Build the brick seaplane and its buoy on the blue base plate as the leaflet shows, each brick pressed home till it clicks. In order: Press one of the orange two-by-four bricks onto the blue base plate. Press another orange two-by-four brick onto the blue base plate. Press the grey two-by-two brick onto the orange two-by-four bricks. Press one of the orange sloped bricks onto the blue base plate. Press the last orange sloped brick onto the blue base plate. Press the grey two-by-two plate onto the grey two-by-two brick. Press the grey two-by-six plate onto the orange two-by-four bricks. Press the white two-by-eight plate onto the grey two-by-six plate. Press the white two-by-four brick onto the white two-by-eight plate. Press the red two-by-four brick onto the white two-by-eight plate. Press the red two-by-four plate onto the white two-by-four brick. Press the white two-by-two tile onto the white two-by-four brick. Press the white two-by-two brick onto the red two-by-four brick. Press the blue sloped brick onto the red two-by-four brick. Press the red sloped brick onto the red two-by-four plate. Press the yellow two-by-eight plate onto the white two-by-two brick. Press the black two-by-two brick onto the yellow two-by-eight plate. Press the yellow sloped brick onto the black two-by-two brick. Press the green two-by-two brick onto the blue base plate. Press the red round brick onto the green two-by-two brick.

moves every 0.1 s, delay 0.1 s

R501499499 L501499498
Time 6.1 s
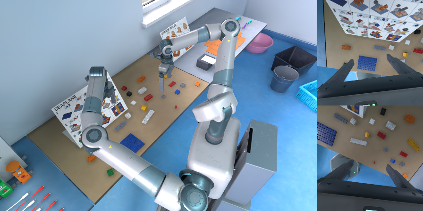C547 R504728506500600500536500593128e587642515 L421730451500600500536500593128e432680368

R501498499 L501498499
R501495499e498496501 L501495499e501497503
R500490498e497491501 L501490499e501492503
R500484498e497485501 L501484498e501486502
R501479498e497480501 L501479498e501481502
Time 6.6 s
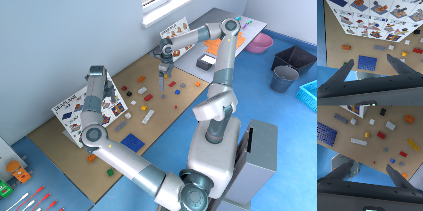C547 R504727506500600499536501593128e587641515 L422729451500600500536500593128e432679368

R501474499e498476501 L500474498e501476502
R501469499e498472500 L500469499e502472503
R501464499e499470499 L501465499e503469503
R501466498e498471500 L501466499e502471503
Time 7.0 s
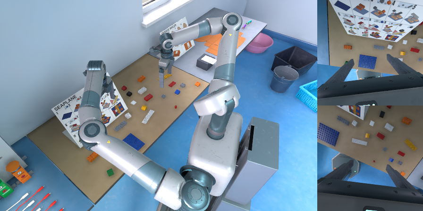C547 R504718506500600499536501593128e587633515 L421720451500600500536500593128e432671368

R501467498e498471500 L501467498e502471503
R501470498e497472501 L501470498e501472502
R500470499e497472501 L501471498e501472502
R500470499e497472501 L501470498e501472503
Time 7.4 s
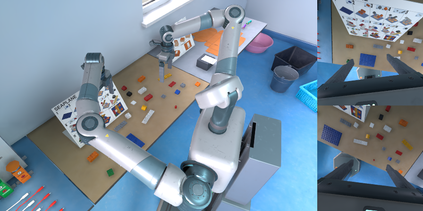C547 R504708506500600499536501593128e587624515 L421710451500600500536500593128e433661368

R501472499e497472501 L501471499e501473503
R501471499e497471501 L501470499e501473503
R501470498e497471501 L501470499e501472503
R501469498e497471501 L500469498e501471502
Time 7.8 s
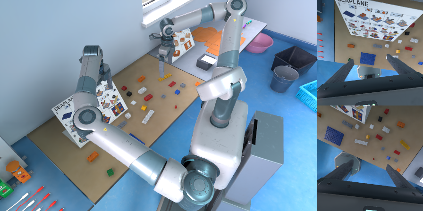C547 R504699506500600499536501593128e587614515 L422701451500600500536500593128e433652368

R501468498e498471500 L500469498e501471502
R501470499e497472500 L500470498e501472502
R501471499e497473501 L501471498e501474503
R501471499e497472501 L501471498e501473503
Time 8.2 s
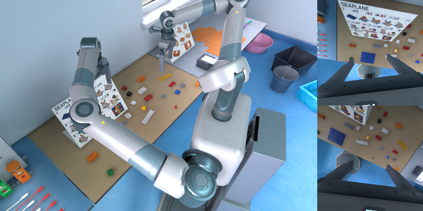C547 R504689506500600499536501593128e587605514 L421691451500600500536500593128e433643368

R500470498e497472501 L501471499e501472503
R500471498e497472501 L501472498e501473503
R501472498e497473501 L501472498e501473503
R501472498e497473501 L501471498e501474503
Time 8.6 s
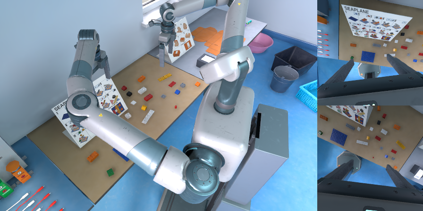C547 R504680506500600499536501593128e587596515 L421682451500600500536500593128e433634368

R501472499e497473501 L501471498e501474503
R501471499e497472501 L501471499e501473503
R501470499e497471501 L501470498e502472503
R501469498e497471501 L501470498e502472503
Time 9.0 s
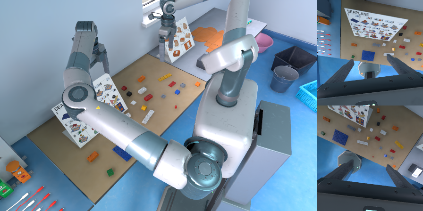C547 R504671506500600499536501593128e587587515 L421673451500600500536500593128e433625368

R501469498e497471501 L501470498e502472503
R501470498e497472501 L501471498e501472503
R501473498e497473502 L501473498e501474503
R501477498e496474503 L501477498e500476502
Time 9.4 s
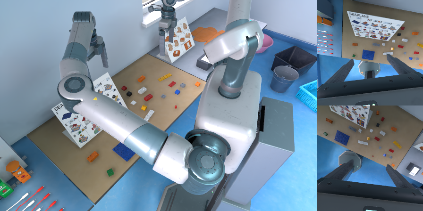C547 R504662506500600499536501593128e587577515 L421664451500600500536500593128e433615368

R501482498e496479503 L501482499e500482502
R500487499 L501487499e501489502
Le502494503
L501496498
